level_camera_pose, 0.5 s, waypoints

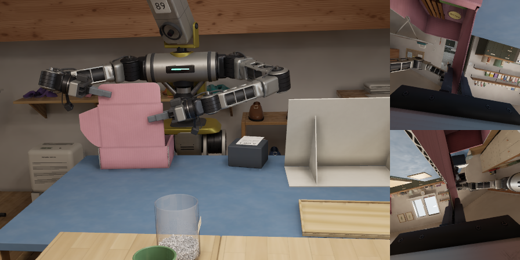R -308 264 1615, 96 26 -6, 7 -1 100, 2. L -163 355 1612, -98 21 7, -7 0 -100, 12. Base. Camera 537, -1 24 97, 100 4 0
R423566654596526494507499600002 L459589653402521507493500400012 B500500500

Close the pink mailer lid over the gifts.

R423567656596525486508525596000 L458589652403521507493500400000
